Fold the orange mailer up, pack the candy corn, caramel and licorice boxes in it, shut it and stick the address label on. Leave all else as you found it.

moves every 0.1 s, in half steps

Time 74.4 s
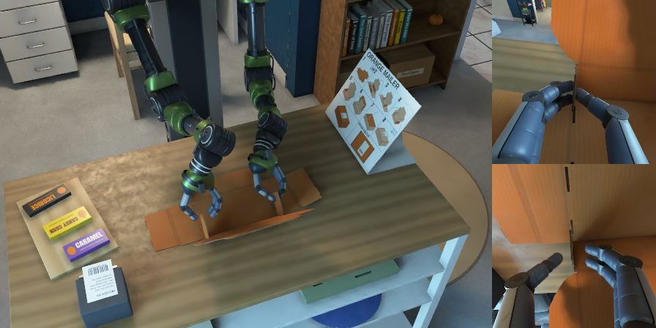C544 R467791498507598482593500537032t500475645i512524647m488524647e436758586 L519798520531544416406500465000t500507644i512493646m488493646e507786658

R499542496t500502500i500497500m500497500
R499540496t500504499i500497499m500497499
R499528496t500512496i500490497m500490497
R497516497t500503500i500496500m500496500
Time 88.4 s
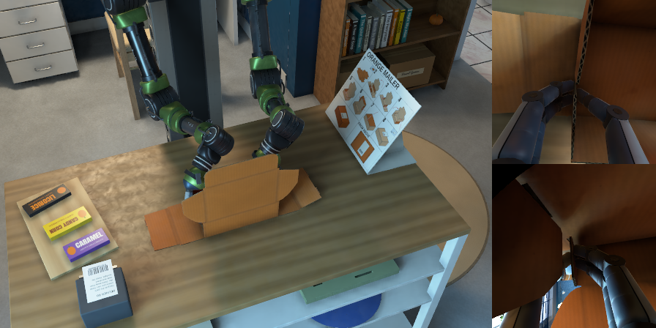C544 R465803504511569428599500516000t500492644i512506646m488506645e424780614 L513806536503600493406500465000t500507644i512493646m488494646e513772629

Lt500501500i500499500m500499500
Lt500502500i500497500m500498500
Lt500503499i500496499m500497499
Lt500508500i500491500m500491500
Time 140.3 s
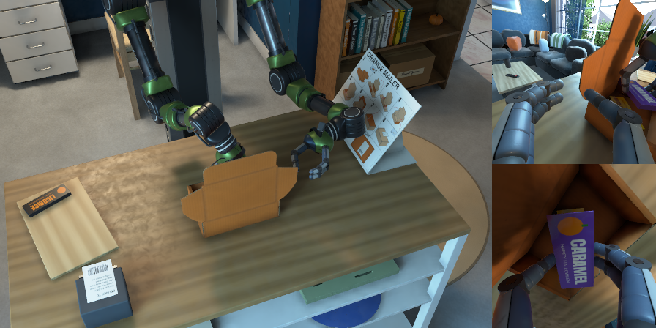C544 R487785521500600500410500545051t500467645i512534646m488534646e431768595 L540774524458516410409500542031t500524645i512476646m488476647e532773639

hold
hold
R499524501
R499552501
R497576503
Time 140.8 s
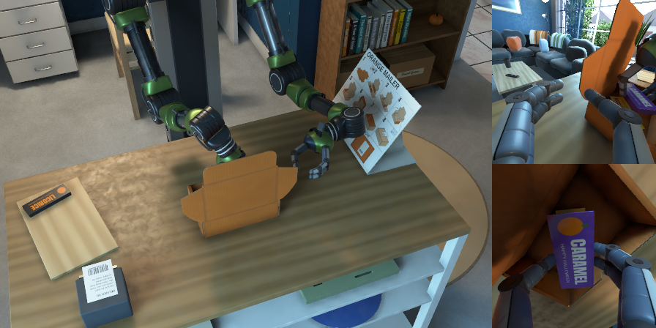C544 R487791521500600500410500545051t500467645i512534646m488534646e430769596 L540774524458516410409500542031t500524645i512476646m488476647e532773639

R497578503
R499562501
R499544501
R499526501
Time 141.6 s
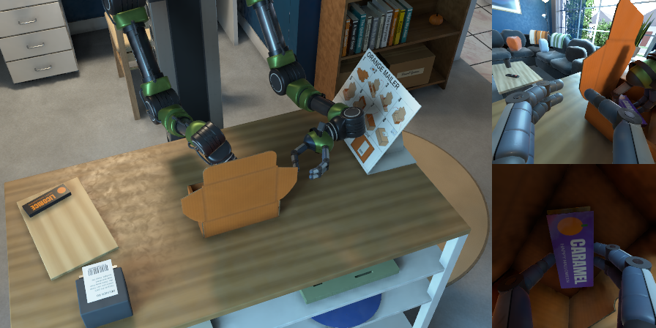C544 R487803521500600500410500545054t500465645i512536647m488536647e428772599 L540774524458516410409500542031t500524645i512476646m488476647e532773639

Rt500497500i500503500m500503500
Rt500497500i500504500m500504500
Rt500495500i500504500m500504500
hold
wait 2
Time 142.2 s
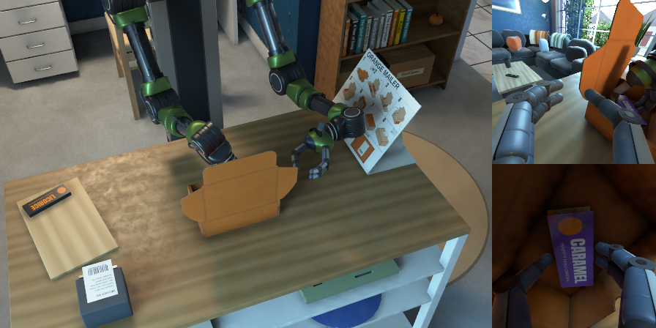C544 R487803521500600500410500545064t500459645i512540647m488540647e428772599 L540774524458516410409500542031t500524645i512476646m488476647e532773639

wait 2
R499472501
R499444501
R499420501
R491418502
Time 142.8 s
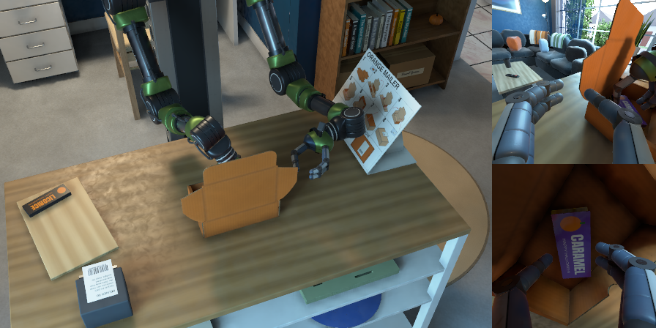C544 R487796521500600500411500545064t500459645i512540647m488540647e429771598 L540774524458516410409500542031t500524645i512476646m488476647e532773639

R456432502
R412450503500502500500
R372464503499504501500
R349474508499504501500
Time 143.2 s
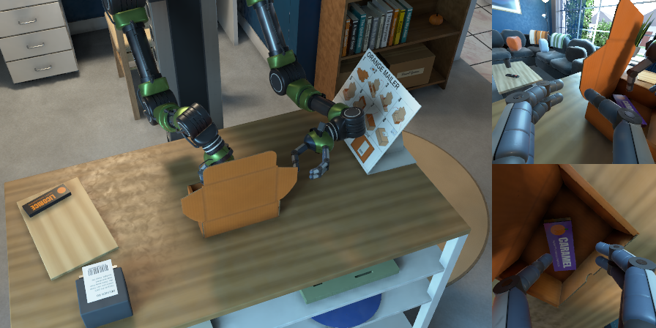C544 R476786521500600499411500546064t500459645i512540647m488540647e425772597 L540774524458516410409500542031t500524645i512476646m488476647e532773639

R338480510497506503500
R335488513497506503500
R335494513498508504500
R333500514497508505500
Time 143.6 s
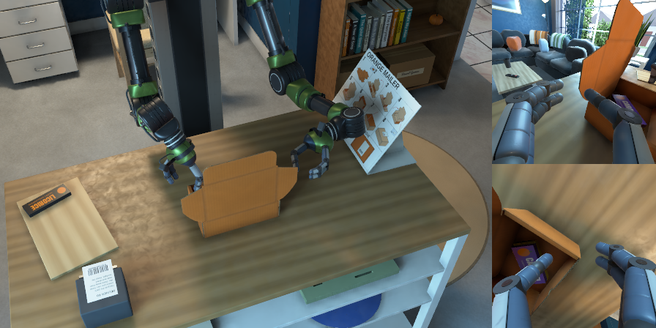C544 R448783522499600497413501549064t500459645i512540647m488540647e413777601 L540774524458516410409500542031t500524645i512476646m488476647e532773639

R333504514497510505500
R335508515494510505500
R335510515494512505500
R336512517495512507500
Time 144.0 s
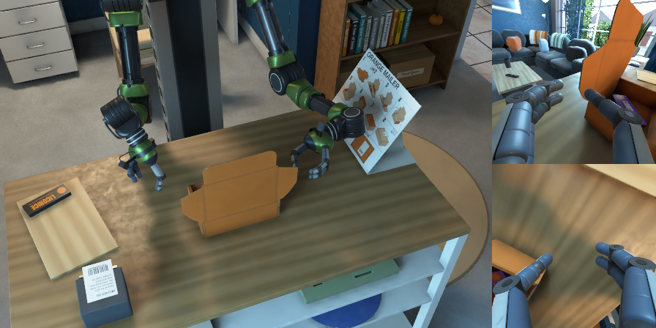C544 R420784524497600494416500554064t500459645i512540647m488540647e402780606 L540774524458516410409500542031t500524645i512476646m488476647e532773639

R335512515495512507500
R336514514495512507500
R336514514494514505500
R338514513493514507500
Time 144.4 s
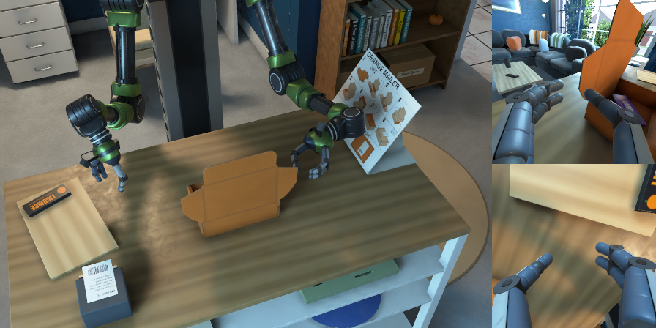C544 R392787526493599492420500560064t500459645i512540647m488540647e394782610 L540774524458516410409500542031t500524645i512476646m488476647e532773639

R338514513493516507500
R336512511491516508500
R335510510491518508500
R338508507491518508500
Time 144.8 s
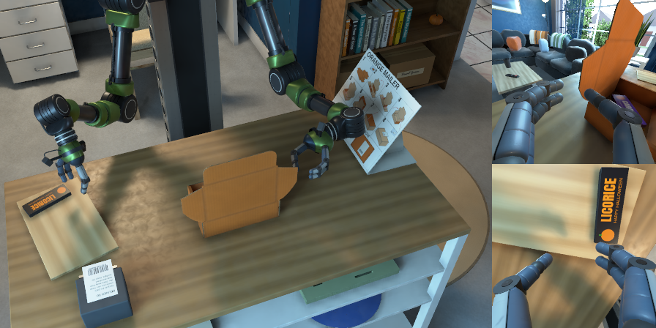C544 R365789528489599487426500567064t500459645i512540647m488540647e386782613 L540774524458516410409500542031t500524645i512476646m488476647e532773639

R354506507494516508500
R375502504494514508500
R418500503
R457498503
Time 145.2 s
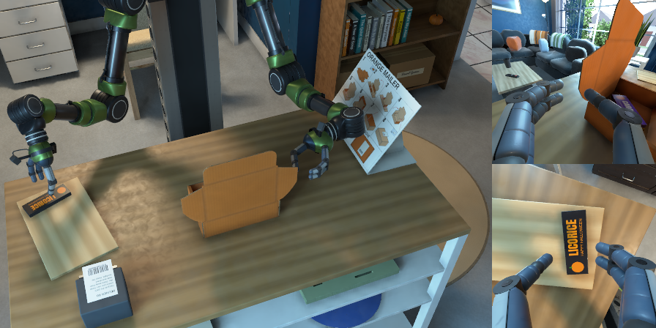C544 R342790528485598485432500573064t500459645i512540647m488540647e378780612 L540774524458516410409500542031t500524645i512476646m488476647e532773639

hold
hold
hold
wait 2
R503498503
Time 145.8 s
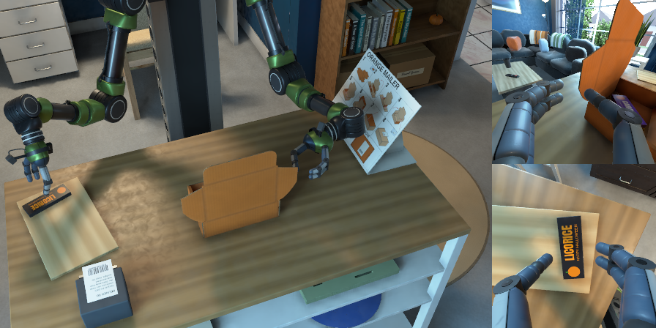C544 R341790528484598485432500573064t500459645i512540647m488540647e378780612 L540774524458516410409500542031t500524645i512476646m488476647e532773639

R504498502
hold
hold
hold
R504530499
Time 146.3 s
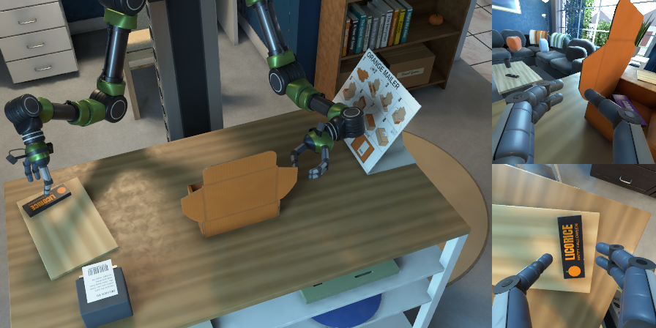C544 R341790528484598485432500573064t500459645i512540647m488540647e378780612 L540774524458516410409500542031t500524645i512476646m488476647e532773639

R507560496500502500500
R509576498
R507568499
R503550500
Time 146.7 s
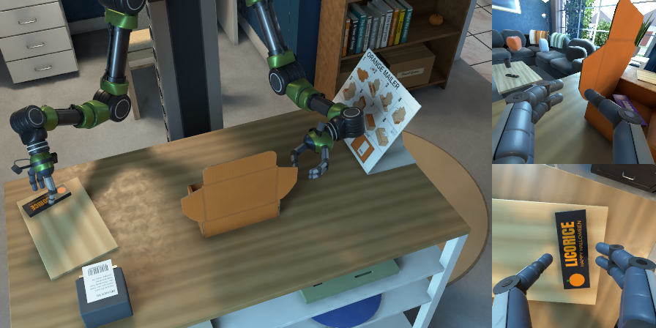C544 R342801527484598485432500574064t500459645i512540647m488540647e381782615 L540774524458516410409500542031t500524645i512476646m488476647e532773639

R501534501
R500518503
R500508503
hold
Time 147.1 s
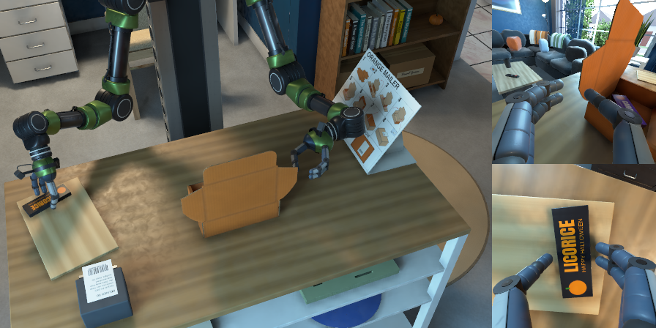C544 R342805527483597485432499574064t500459645i512540647m488540646e382783617 L540774524458516410409500542031t500524645i512476646m488476647e532773639

Rt500504500i500496500m500496500
R500504503499500499500t500512500i500488500m500488500
Rt500512500i500488500
R501504501t500501500i500499500m500497501
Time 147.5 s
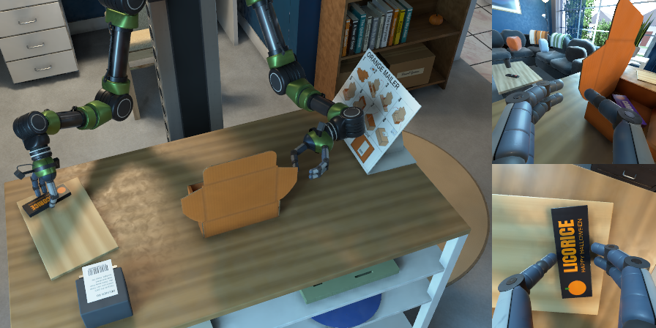C544 R342805528483597486432499574049t500468645i512532647m488536646e382783617 L540774524458516410409500542031t500524645i512476646m488476647e532773639

Rt500504499i500497499m500494500
Rt500511497i500491498m500491499
Rt500515496i500488497m500487498
Rt500512497m500487498
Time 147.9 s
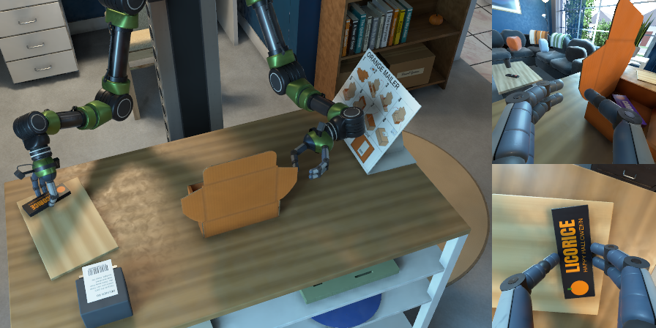C544 R342805528483597486432499574045t500471644i512532646m488533646e382783617 L540774524458516410409500542031t500524645i512476646m488476647e532773639

Rt500514497i500484497m500486498
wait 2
R500474500i500485497
R508448501
R541436498497498500500
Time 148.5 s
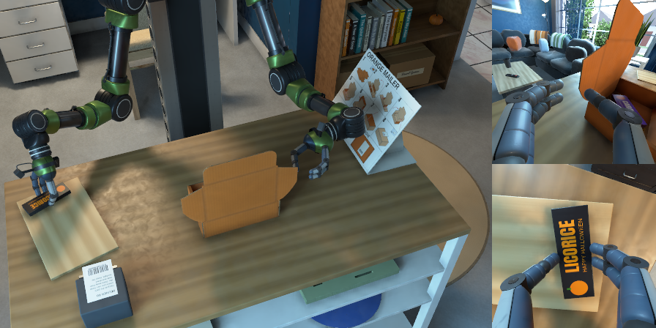C544 R342802527484598485432500574045t500470645i512532646m488532646e381782616 L540774524458516410409500542031t500524645i512476646m488476647e532773639

R584444498499494499500
R623454498500490500500
R646458496500488500500
R659462496500488500500
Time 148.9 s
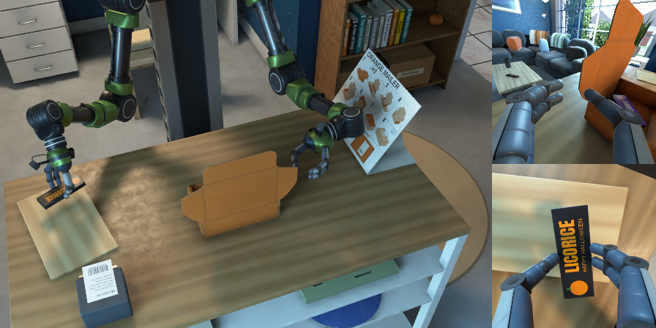C544 R360793526484597484429500571045t500470645i512532646m488532646e386783615 L540774524459516410409500542031t500524645i512476646m488476647e532773639

R662466496500488500500
R662470496499488499500
R662472496499488499500
R662476496500488497500
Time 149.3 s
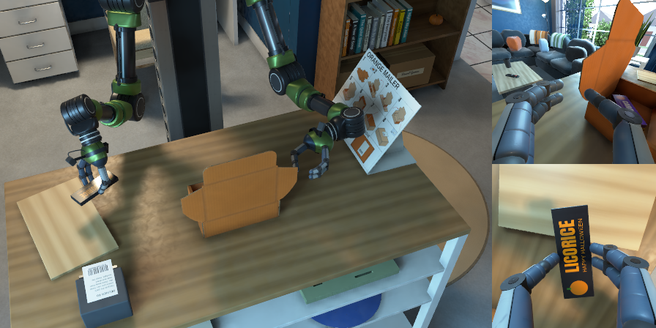C544 R387788525485597483424500566045t500470645i512531646m488532646e394784616 L540774524458516410409500542031t500524645i512476646m488476647e532773639

R663478494501488499500
R663480494501488499500
R665484493499488499500
R663486494499488499500
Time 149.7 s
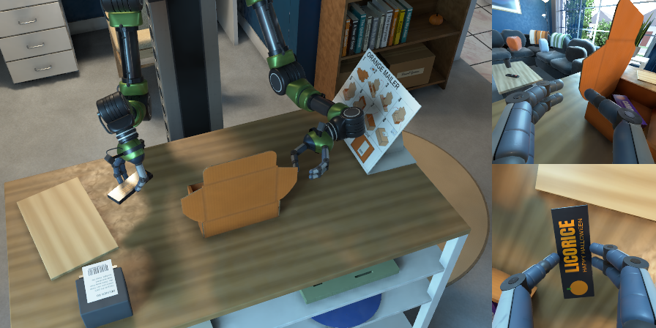C544 R415785524486597482420499560045t500470645i512531646m488532646e402783613 L540774524458516410409500542031t500524645i512476646m488476647e532773639

R665490496499488499500
R665492496499488499500
R665496496499488499500
R663498494499488499500
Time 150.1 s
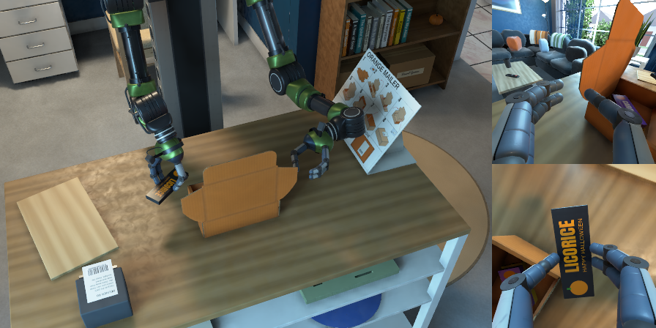C544 R443784523487597481416499555045t500470645i512531646m488532646e412781609 L540774524458516410409500542031t500524645i512476646m488476647e532773639

R663498494500488497500
R663500494500486497500
R660502494499486499500
R646504496499488499500
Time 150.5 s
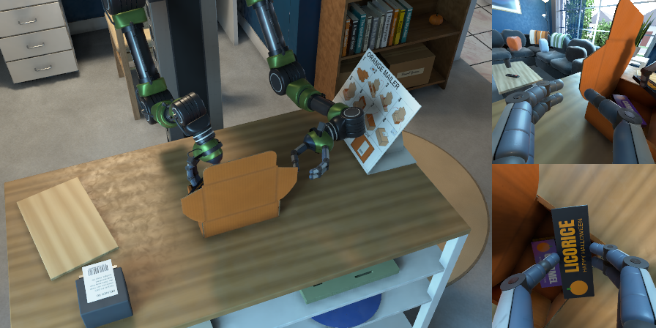C544 R471785521489598481412500548045t500470645i512531646m488532646e424776604 L540774524458516410409500542031t500524645i512476646m488477647e532773639

R625504496499490499500
R582502499
hold
hold
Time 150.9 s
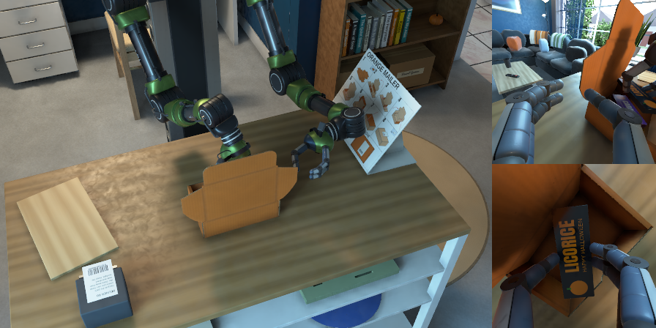C544 R488785521490597480410500544045t500470645i512531646m488532646e432772601 L540774524458516410409500542031t500524645i512476646m488476647e532773639

hold
hold
hold
hold
hold
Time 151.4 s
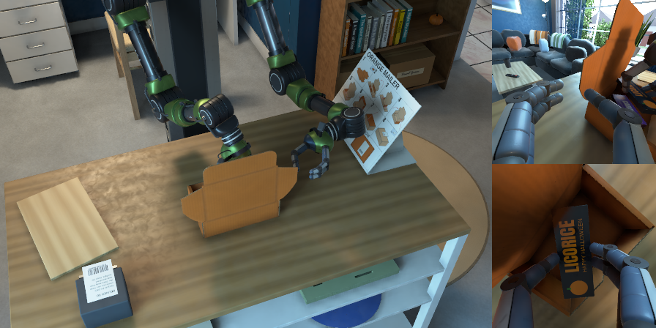C544 R488785521490597480410500544045t500470645i512531646m488532646e432772601 L540774524458516410409500542031t500524645i512476646m488476647e532773639

R494498500
hold
hold
hold
hold
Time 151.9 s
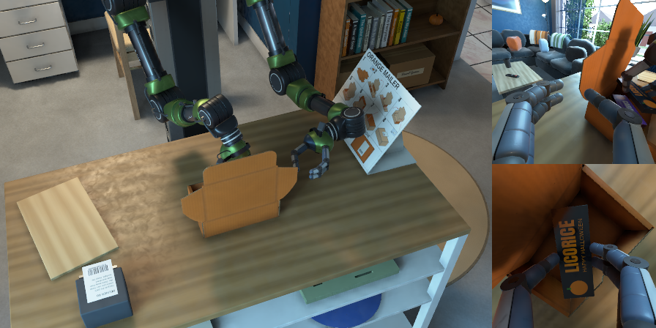C544 R487785521490597480410500544045t500470645i512531646m488532646e432772601 L540774524458516410409500542031t500524645i512476646m488476647e532773639

R499518501
R499540501
R499556501
R497558503
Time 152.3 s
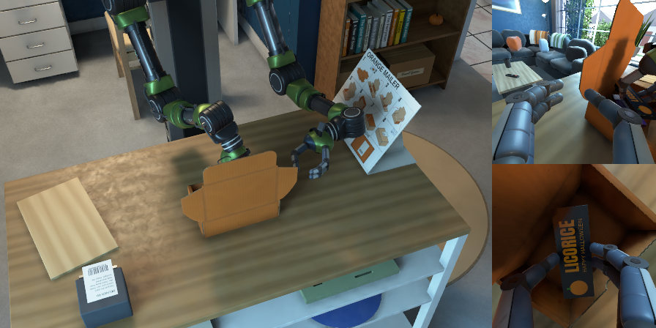C544 R487792520490597480410500544045t500470645i512531646m488532646e431773603 L540774524458516410409500542031t500524645i512476646m488476647e532773639

R499548501
R499536501
R499524501
R499514501t500511498i500489498m500491499
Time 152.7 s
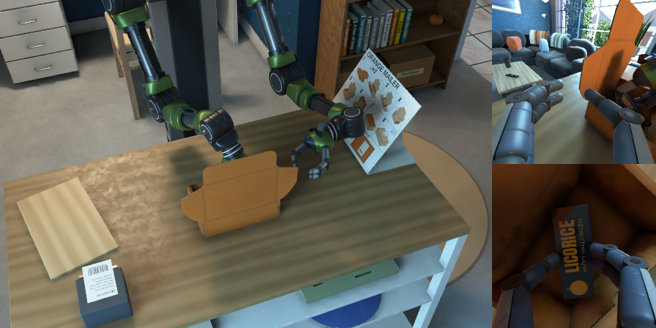C544 R487798520490597480410500544045t500470645i512531646m488532646e429775605 L540774524458516410409500542031t500524645i512476646m488476647e532773639

Rt500504499i500496499m500497499
Rt500499500i500501500m500501500
Rt500498500i500502500m500502500
Rt500497500i500503500m500503500
Rt500496500i500504500m500504500
Rt500495500i500504500m500504500
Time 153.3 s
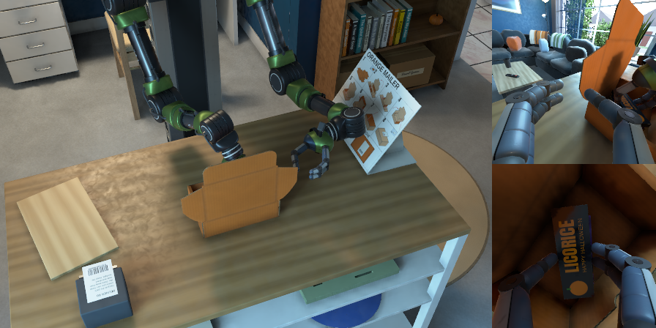C544 R487799520490597480410500544052t500466645i512535646m488535646e429775605 L540774524458516410409500542031t500524645i512476646m488476647e532773639

Rm500502500
hold
hold
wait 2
R499456501
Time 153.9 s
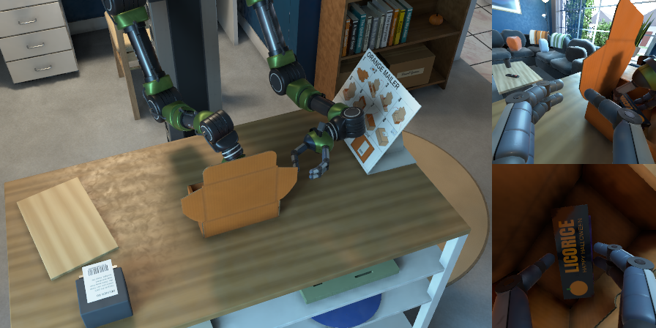C544 R487799520490597480410500544058t500462645i512537646m488537646e429775605 L540774524458516410409500542031t500524645i512476646m488476647e532773639

R496420501501496501500
R476414494501470507500t500504500i500497500m500497500 L499498501
R450438488503442516500t500503500
R421462474501414513500t500503500
